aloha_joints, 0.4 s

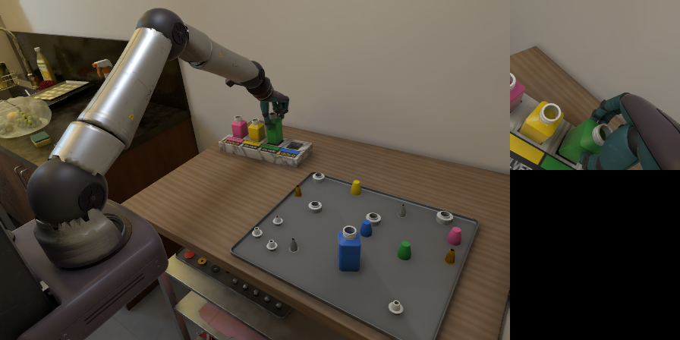R joints -12 61 -5 60 0 21 5, 778 130 114, 3 0 -100, 99 10 3, 39, tips 14 19 124, 24 72 125, 6 72 125, -10 43 56, -22 42 51. Torso joints 770. Base. Camera -98 -552 627, 63 57 -53, 62 -78 -11
[-0.212, 1.060, -0.079, 1.044, 0.004, 0.364, 0.094, 0.40, 0.014, 0.019, 0.124, 0.024, 0.072, 0.125, 0.006, 0.072, 0.125, -0.010, 0.043, 0.056, -0.022, 0.042, 0.051, 0.770, 0.000, 0.000, 0.000]

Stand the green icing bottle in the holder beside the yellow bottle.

[-0.214, 1.101, -0.081, 1.040, 0.004, 0.327, 0.098, 0.25, 0.016, 0.041, 0.119, 0.023, 0.062, 0.123, 0.006, 0.062, 0.122, -0.010, 0.043, 0.056, -0.021, 0.042, 0.051, 0.770, 0.000, 0.000, 0.000]
